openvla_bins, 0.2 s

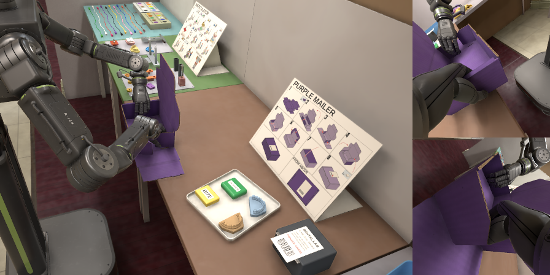R -179 25 1277, 31 65 70, -29 -64 72, 0, tips 12 34 103, 17 44 105, 2 42 104, -10 42 102, -25 41 92. L -296 -103 1434, -23 80 56, -37 -60 71, 8, tips 13 -38 103, 18 -57 105, 4 -60 105, -11 -58 102, -23 -59 91. Base. Camera 807, 6 -80 -59

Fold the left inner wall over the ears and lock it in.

128 128 128 128 128 128 0 128 128 128 128 128 128 128 128 128 128 128 128 128 128 128 128 130 130 128 128 128 22 128 131 129 128 126 128 128 127 128 128 128 128 128 128 128 128 128 128
